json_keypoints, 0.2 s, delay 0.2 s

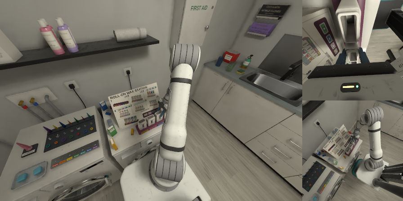R 418 -185 116, -1 43 -90, -100 -4 -1, 38. Base. Camera -4 112 787, 62 -32 -71, -46 -89 0
{"arm": {"points": [418.9, -236.9, 224.4, 446.5, -183.7, 116.6, 388.9, -185.7, 116.2]}, "base": [0.0, 0.0, 0.000]}

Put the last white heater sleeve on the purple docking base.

{"arm": {"points": [418.8, -236.6, 213.2, 427.7, -184.1, 105.2, 407.7, -184.8, 105.1]}}
